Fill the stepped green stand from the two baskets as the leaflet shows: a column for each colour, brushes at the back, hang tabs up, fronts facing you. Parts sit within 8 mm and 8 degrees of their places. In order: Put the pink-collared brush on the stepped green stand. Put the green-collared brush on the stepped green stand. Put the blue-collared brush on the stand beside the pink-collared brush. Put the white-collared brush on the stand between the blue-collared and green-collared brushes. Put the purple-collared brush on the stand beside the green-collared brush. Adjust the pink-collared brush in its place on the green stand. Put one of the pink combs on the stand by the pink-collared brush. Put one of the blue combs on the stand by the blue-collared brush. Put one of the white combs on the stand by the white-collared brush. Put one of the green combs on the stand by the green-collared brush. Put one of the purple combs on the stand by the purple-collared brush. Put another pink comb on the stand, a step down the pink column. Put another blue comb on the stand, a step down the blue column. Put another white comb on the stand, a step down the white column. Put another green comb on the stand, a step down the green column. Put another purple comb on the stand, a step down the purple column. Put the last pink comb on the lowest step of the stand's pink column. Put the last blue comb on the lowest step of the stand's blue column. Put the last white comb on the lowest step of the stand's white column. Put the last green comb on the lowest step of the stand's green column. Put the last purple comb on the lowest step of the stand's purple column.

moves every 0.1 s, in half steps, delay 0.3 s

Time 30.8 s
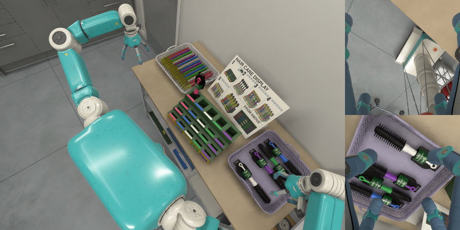C562 R615684266500600501467499594076t500455623i544500623m500545623r455500623e585652203 L451672434501600500589499546126t500573623i573500623m500427623r427500623e386633404

R499540498e503548501 L499540498e502554506
R500542500e503548501 L500542500e500556506
R500538500e503544501 L497540499e500552506
R497532499e503540501 L497534499e501546504
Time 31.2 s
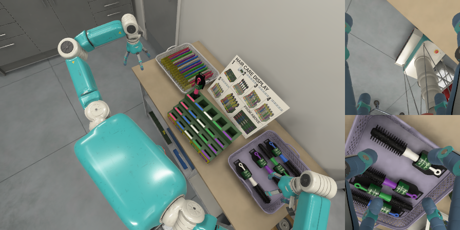C562 R615695266500600501467499594076t500455623i544500623m500545623r455500623e586664203 L451683434500600500589500546126t500573623i573500623m500427623r427500623e387647406

R497536499e503544501 L499536498e502550506
R499538498e503546501 L499536498e502554506
R499528498e503544503 L499528498e505554507
Re503530503 L497510499e505540507
